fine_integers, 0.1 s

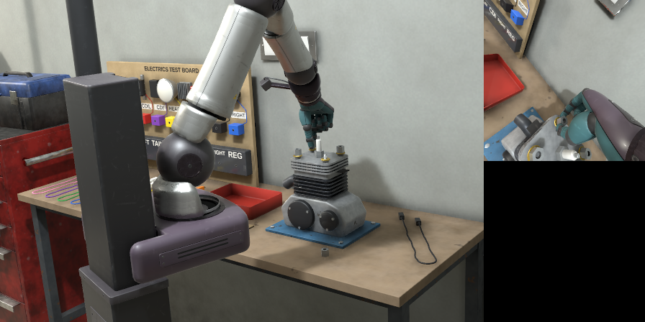R 533 206 1020, -1 -2 -100, 81 58 -1, 4, tips 15 33 124, 16 60 125, 7 44 63, -10 41 57, -22 41 52. Base. Camera -523 -1169 1451, 50 82 -26, 84 -54 -7
53324,20559,101996,14334,27915,-291,436,1489,3262,12380,1593,5971,12547,664,4426,6346,-985,4128,5676,-2151,4068,5153,0,0,0

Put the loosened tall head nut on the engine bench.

53426,20513,102175,6328,30830,-58,0,1590,4336,12082,1781,4751,12154,661,4470,6334,-1031,4273,5579,-2135,4123,5100,-14,6,-1
